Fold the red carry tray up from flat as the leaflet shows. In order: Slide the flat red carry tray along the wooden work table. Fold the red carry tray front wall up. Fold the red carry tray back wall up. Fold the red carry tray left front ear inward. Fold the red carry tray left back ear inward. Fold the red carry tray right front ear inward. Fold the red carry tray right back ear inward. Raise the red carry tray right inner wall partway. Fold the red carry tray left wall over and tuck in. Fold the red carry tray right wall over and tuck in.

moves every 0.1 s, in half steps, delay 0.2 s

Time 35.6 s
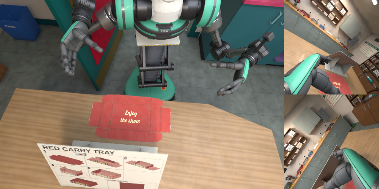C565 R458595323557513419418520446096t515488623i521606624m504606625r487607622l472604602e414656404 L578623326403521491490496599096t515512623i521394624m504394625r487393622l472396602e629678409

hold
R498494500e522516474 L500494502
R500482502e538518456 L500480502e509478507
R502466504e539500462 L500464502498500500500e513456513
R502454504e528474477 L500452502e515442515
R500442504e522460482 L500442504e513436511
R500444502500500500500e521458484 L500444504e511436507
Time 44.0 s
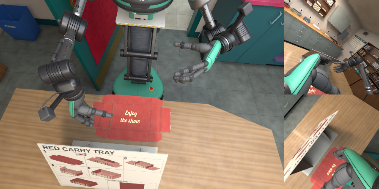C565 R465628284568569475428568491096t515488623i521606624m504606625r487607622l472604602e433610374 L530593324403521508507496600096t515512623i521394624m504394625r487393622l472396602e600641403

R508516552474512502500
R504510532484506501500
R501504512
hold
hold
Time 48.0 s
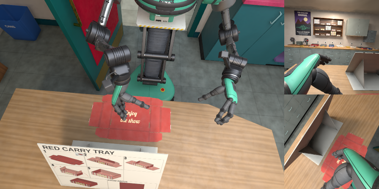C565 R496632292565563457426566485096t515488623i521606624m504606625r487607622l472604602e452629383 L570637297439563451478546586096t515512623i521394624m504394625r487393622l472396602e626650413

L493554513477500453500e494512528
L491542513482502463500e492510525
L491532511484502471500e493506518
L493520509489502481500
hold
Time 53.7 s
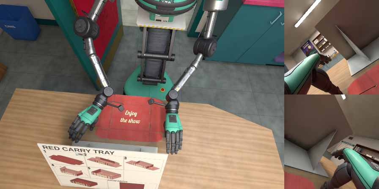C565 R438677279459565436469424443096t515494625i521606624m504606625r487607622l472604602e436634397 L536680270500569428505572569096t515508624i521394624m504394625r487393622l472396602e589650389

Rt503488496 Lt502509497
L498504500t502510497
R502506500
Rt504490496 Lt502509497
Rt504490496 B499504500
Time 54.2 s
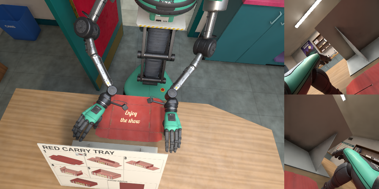C565 R442677280459564435469424443096t513489623i521606624m504606625r487607622l472604602e436634398 L535679272500569428505572569096t514510623i521394624m504394625r487393622l472396602e589651390

Rt504490496 Lt503509497 B498515500
B497527500
Rt506488496 L510506501t500509496 B496535500
Rt506488496 Lt497508497 B495534501
Rt507489496 Lt494506497 B497524501
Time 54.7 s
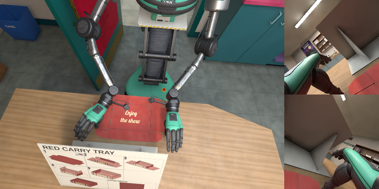C565 R445677281459565436469424443096t513489623i521606624m504606625r487607622l472604602e441634398 L539679272500569428506572569096t520513623i521394624m504394625r487393622l472396602e594651390

Lt493505498
Lt492505498
Rt503495498 Lt493503498
Rt501498499 Lt497502499
Rt497500500
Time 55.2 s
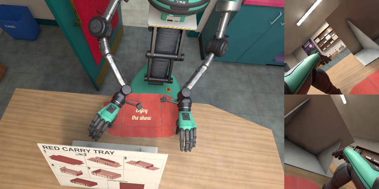C565 R459676281459565435470424443096t518481621i521606624m504606625r487607622l472604602e452634398 L551679273499570428505572569096t515516622i521394624m504394625r487393622l472396602e604651391

Rt496501500 Lt502501500
Rt497501500
R492512497t497502501 Lt499500500
Rt498502501
Rt497501500 Lt501499500
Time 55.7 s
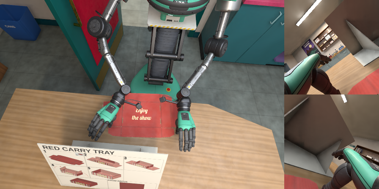C565 R459676281460565436469424442096t518483621i521606624m504606625r487607622l472604602e451634398 L551679273499570428505572570096t514515622i521394624m504394625r487393622l472396602e604651391

R500502496500500500500t496501500 L500502496500500500500
Rt495501500 Lt502498501
hold
Lt502498501
hold
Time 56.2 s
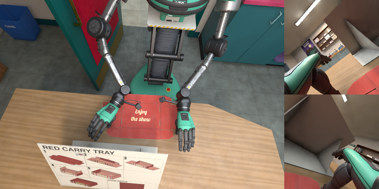C565 R458677281460566436468425442096t515487623i521606624m504606625r487607622l472604602e451634398 L550679273500570429505571570096t514513622i521394624m504394625r487393622l472396602e604651391

R502502500 L501504508t502498501
R502506498498500502500t500501500 L501506520
R504506504t501501500 L506508524t501501500
R509506511498500502500t502500500 L509506519
R515504513t503498500 L515504513t500505498
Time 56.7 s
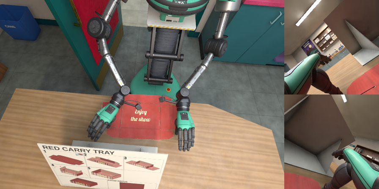C565 R458677281460565436469424443096t512488623i521606624m504606625r487607622l472604602e452634398 L550679274500570428505572570096t515508624i521394624m504394625r487393622l472396602e605652392

R519502513 L521504509t499508497
R527502514t503496499 L529504508t498509497
R535502518t503495498 L537504512t497509497
R548502523 L547504515t496509497
R556500528t502494498 L557506518t496508497
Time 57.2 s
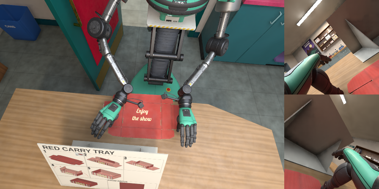C565 R462677284459564435470423443096t514492624i521606624m504606625r487607622l472604602e452636399 L554680278499570428505572570096t518508624i521394624m504394625r487393622l472396602e609654395

R564500532t503494498 L566506522t497507497
R568502536e514512501 L572506525t496506497e562500530
R566502532 L568506524t494506498e558496528
R560502526 L560506522t496505498e550496527
R545502519t500498499 L545506517t492504498e536496524
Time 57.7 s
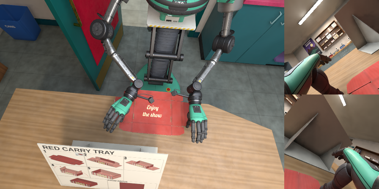C565 R476677291459564435470423443096t517490623i521606624m504606625r487607622l472604602e454639401 L568679283499570428505571570096t517511623i521394624m504394625r487393622l472396602e621655402

R533502514t499499499 L535506512t498505498e527496518
R518502507t498500499 L520504507t493505497
Rt501500500 Lt497505498
Rt502500500 Lt503506498
Rt502500500 Lt505506498
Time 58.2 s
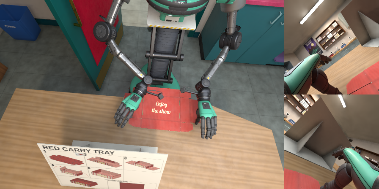C565 R486677296459564435470423443096t517490622i521606624m504606625r487607622l472604602e457641400 L578680287499570428505571570096t514511622i521394624m504394625r487393622l472396602e630654407

Rt500504502i500499500m500499500r500499500l500499500 Lt503505498
R500482496t498509503i500494501m500493500r500493500l500495503 L500488498t501505498
R499458492t498513502i500489501m500488500r500488500l500492504 L498464496t503505498
R509456489514494495500i500486501m500488500r500488500 L487456509498504504500t501502500
R525478490533484488500t499507499i500488500m500488500r500488500l501493503 L470474532501512512500t497497502
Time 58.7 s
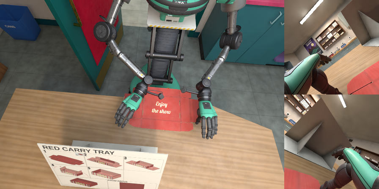C565 R486678296459564435470424443096t517492623i521604625m504606625r488606622l472603603e457641400 L579679287500570429505571570096t515512622i521394624m504394625r487393622l472396602e631653407

R537494490545476483500t500497499i500499500m500499500r500494500l501494503 L459492549503518518500t497496502
R539498489547474481500t500511500i500494500m500496500r500494500l500492503e485470483 L457496553505520518500t500497502
R541498489547474481500t500503500i500497500m500497500r500498500 L457496551505518518500
R541500487549474481500t500503500m500495500r500497500 L455496551503518518500t501500500e518498523
R541502487549474481500t500504500i500498500m500498500 L455498551503520520500e516500523
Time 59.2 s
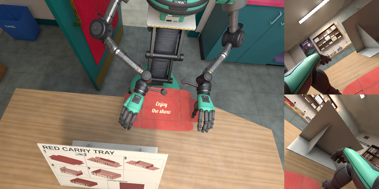C565 R493673293475584451472446421071t515505625i521590626m504591625r488589622l473590609e453636398 L571673295485571431505570571096t514512623i521394624m504394625r487393622l472396602e635653410

R541502487549474479500t501518498i500491499m500496499r500499500 L455496551505520520500
R541504489549474479500t500500499i500499500m500499500l500503499 L455496551505520518500
R543504489549474481500t500493500i500502500m500499500l500500499 L455498553505518518500
R541506487549474481500i500505500 L457498551505518518500
R543508487549474481500 L457498551505518520500
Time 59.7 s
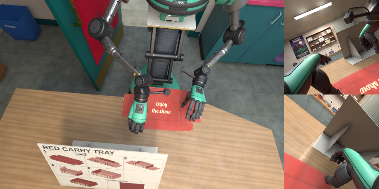C565 R504674291497599489486489402048t516519624i521580625m504585625r488586622l473585610e457628389 L558672309463569438506569573096t515512623i521394624m504394625r487393622l472396602e638653416

R541508489545476481500l499505498 L461504549503516516500
R538508492541478483500 L467512546501510510500
R532514496533482486500 L471520546500506504500e484514535
R524532506520488493500 L471526552
R515546513 L471528552
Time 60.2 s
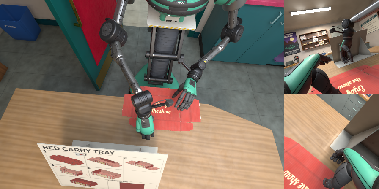C565 R514676289512594531509530405062t515508625i521585625m504585625r488586622l473583611e475621376 L548673322446565446506567574096t515512623i521394624m504394625r487393622l472396602e636655424

R505534512l500500499 L480520535
R500514504l499504499
hold
hold
Rl500501499
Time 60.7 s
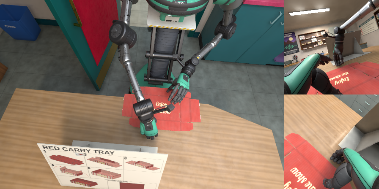C565 R518682291513591540515538409062t515508625i521585625m504585625r488586622l474582611e483620374 L543678331445564446507567574096t515512623i521394624m504394625r487393622l472396602e631658433

hold
L500500502
Rl499505499
hold
L500500500
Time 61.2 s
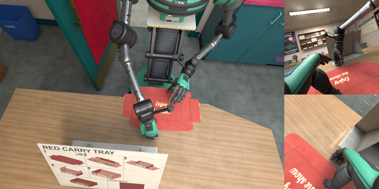C565 R518683291513591539515537408062t515508625i521585625m504585625r488586622l474582611e483620374 L543678331445564447507567574096t515512623i521394624m504394625r487393622l472396602e632658433

hold
hold
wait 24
R500500502 L498508500
L496516500500498500500
L496522500
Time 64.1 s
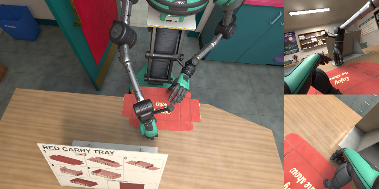C565 R518683291513591539515537408062t515508625i521585625m504585625r488586622l473588610e483620374 L543678331445564447507567574096t515512623i521394624m504394625r487393622l472396602e631658433

R498498502 L496520500
R499500514 L498514500500498500500
R502500526
R502502534
R502500532 L500492494
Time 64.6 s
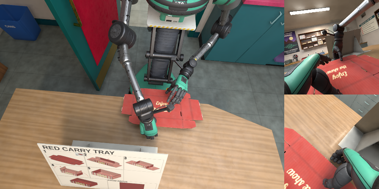C565 R518683292513591539515537408062t515508625i521585625m504585625r488586622l473588610e481621375 L542682331446564446506567574096t515512623i521394624m504394625r487393622l472396602e626660437

R501502522 L498468472
R501500508 L498444442
L496448412e527478388
L495470398
L495506418
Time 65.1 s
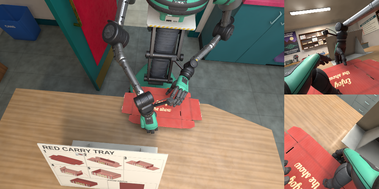C565 R519683299513591539515537408062t515508625i521585625m504585625r488586622l473588610e474625379 L541677326446564446505567574096t515512623i521394624m504394625r487393622l472396602e629659428

L493532452
L495542484
L498536500
R501496508 L500530506
R503494512 L500528506
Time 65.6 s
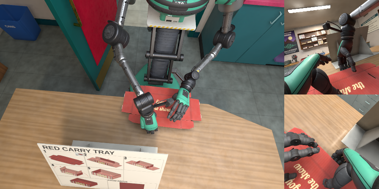C565 R519683298513591539515538409063t515508625i521586625m504585625r488586622l473588610e475625379 L540678309446564446506567574096t515512623i521394624m504394625r487393622l472396602e624659415

R501496510i501496501 L498522502500500500500t498506498
Ri501493501 Lt497509497
Ri501491501 Lt496512496
Ri501490500 Lt495514496
Ri501490500 Lt495515495
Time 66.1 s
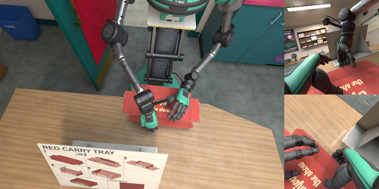C565 R519682300513591539514537408065t515508625i521591625m504586625r488586622l473588610e473626380 L541681310445565447506565575094t518503625i521394624m504394625r487393622l472396602e625659416

Ri501489500 Lt494515495
hold
Ri500490500
Lt494513496
Lt494512496
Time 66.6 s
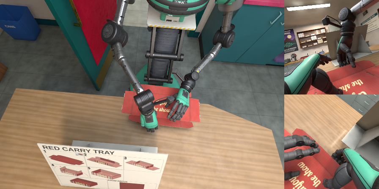C565 R519682300513591539514537408063t515508625i522586625m504585625r488586622l473588610e473626380 L540681310445565448506565575096t518505623i521394624m504394625r487393622l472396602e625658415

hold
Ri500495500 Lt493511497
hold
Ri500496501 Lt493510498
Ri499497501
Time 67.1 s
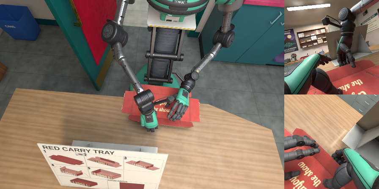C565 R519682300513591539514537408061t515508625i521583625m504585625r488586622l473588610e473626380 L540681310445565448506565575095t517504623i521394624m504394625r487393622l472396602e625659415

hold
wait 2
Ri500497499 Lt493512496
Lt492512495
hold
Lt494512496
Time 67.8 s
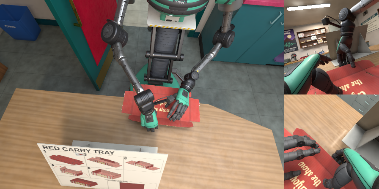C565 R519682301513591539515537408062t515508625i521584626m504585625r488586622l473588610e473626380 L540681310445565448506565576094t517503625i521394624m504394625r487393622l472396602e625659415

Ri501498500 Lt493512496
Lt492512496
Lt494513495
L498518498t499515495
R498498504496506498500i500498500e478502507 L498520498t496515494
R495488516490516497500 Lt494516494
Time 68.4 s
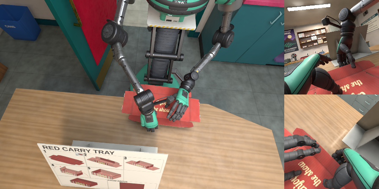C565 R519682301513591539515538408062t515508625i521585625m504585625r488586622l473588610e473626380 L540681310445565447505566575094t517503624i521394624m504394625r487393622l472396602e624659416

R492482527484520495500 Lt493517494
R494478532480518493500i499497501 Lt494519493
R498480536480516493500 Lt493520492
R503486540482514493500 Lt495521491
R505496540482514493500i499495500 Lt493522491
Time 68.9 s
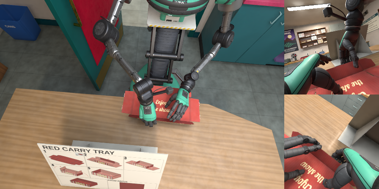C565 R519680305519594528505527404063t515508625i522587625m504585625r488586622l473588610e462629386 L540681310445565447505565575094t518503625i521394624m504394625r487393622l472396602e624659415

R507504540482512495500i500495500 Lt494523490
R507510540482512495500i500494500 L498520502t497525489
R505516540484510497500 Lt493526488
R504522538486508497500i500495499m500498500 Lt492526488
R506528534488508497500 Lt496528487
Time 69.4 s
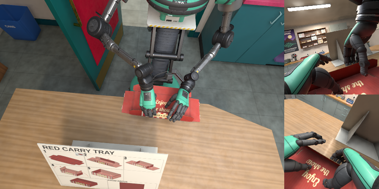C565 R521679316526596506493508401063t515508625i521585626m504587625r488586622l473588610e451634398 L540681309445565447505566575096t518505624i521394624m504394625r487393622l472396602e624659415

R506526526492506499500i500498499e490510525 Lt495529487
R503518514i500502500m500496500 Lt494529486
Ri500503500r500496500 Lt492529485
Ri500503501m500493500 Lt491529484
R501494508500498498500m500492500r500495500 Lt491530484
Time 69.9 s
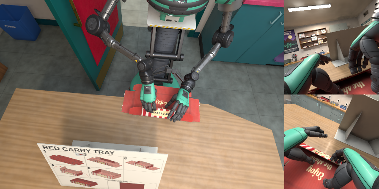C565 R522683321527596495488498401063t515508625i521583625m504590625r488589622l473588610e448637405 L540680309445565447505566575096t518508625i521394624m504394625r487393622l472396602e624659415

R501452516490498495500i500501500m500491500r500494500
R500430530476498494500 Lt491528485
R495452548461496493500r500498500
R494488563455496491500m500502500r500501500
R495508571451496491500m500504500r500502500e462506599
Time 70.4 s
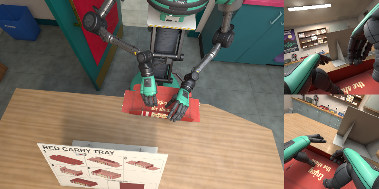C565 R522673326530594483490486402060t515508625i521585625m504581625r488583622l473588610e444636409 L540680309445565447505566575096t518508624i521394624m504394625r487393622l472396602e624659415

R497512570451494491500m500504500r500502500 Lt491528485
R496516568453494491500
R498522564455494491500
R500534560461496493500e511520583 Lt491528486
R507552550470496494500e520524561 Lt490528486
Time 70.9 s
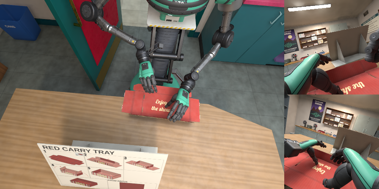C565 R522673343539576449492448415062t515508625i521585625m504585625r488585622l473588610e436637433 L540680309445565447505566575096t517508624i521394624m504394625r487393622l472396602e624659415

R514572525482498497500e532534530 Lt490527486
R516580497 Lt490528485
R512560463 Lt490529485
R504524446502500500500 Lt490530484
R499482458
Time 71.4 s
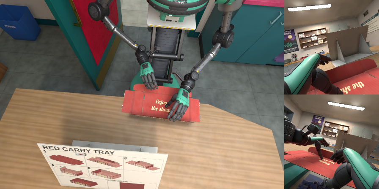C565 R526686350544564436492433427062t515508625i521585625m504585625r488585622l473588610e442644446 L540680309445565447505566575096t516508624i521394624m504394625r487393622l472396602e624659415

R497456478 Lt490530483
R497444482t499502500 Lt489530483
R496446474t499504500 Lt489531483
R496454462t500505500 Lt490531482
R495464452t500506500 Lt490531482
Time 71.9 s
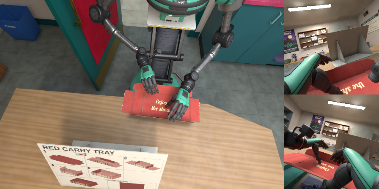C565 R526680342544564437492433426065t515505624i521585625m504585625r488585622l473588610e443646442 L540680309445564447505566575096t516509624i521394624m504394625r487393622l472396602e624659415

R494478444t500508500
R494494442t501510500 Lt489531482
R494512442t501510500e514508467
R495520450t500510500e516508473
R496518470t499508500e511506485
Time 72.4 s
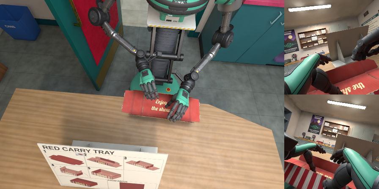C565 R524674330543564437492433426065t516506624i521585625m504585625r488585622l473588610e444646435 L540680309445564447505566575096t516510624i521394624m504394625r487393622l472396602e624659415

hold
Rt496506500 Lt490531483
Lt490531483
R497494488t495502500i500503500m500503500r500503500l500502499
R486460477498502500500t494495501i500508500m500509500r500509500l500507497 Lt491530484
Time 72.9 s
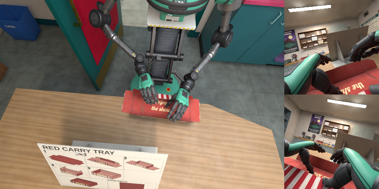C565 R523676326544565438492434426061t518510624i521585625m504585625r488585622l473588610e445647432 L540680309445564446505566575096t515509624i521394624m504394625r487393622l472396602e623659416

R472434464t493486500i500513500m500514500r500514500l500508497
R452440447t498480499i500515500m500516500r500516500l499512495 Lt490529484
R440464436t502484498i500512499m500513500r500510500l500509496 Lt490529484
R431482426r500507500l500507496e482472469
R431486422l499507496e488476469 Lt489528484
